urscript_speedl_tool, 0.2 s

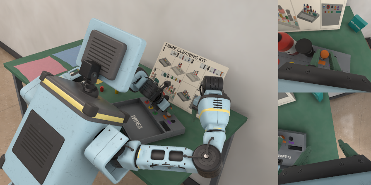R 321 779 925, 0 100 0, 71 0 -70, 89. L 201 846 1106, 57 77 29, 44 1 -90, 29. Base. Camera 920, 3 56 83, 100 -6 0

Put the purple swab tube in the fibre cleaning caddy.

speedl(in_tool([0.000, 0.000, 0.000, 0.00, 0.00, 0.00]), a=5) # right
rq_move(49) # right
speedl(in_tool([-0.004, -0.004, -0.142, -0.03, 0.00, 0.03]), a=5) # left
rq_move(188) # left
set_base([0.000, 0.000, 0.00])
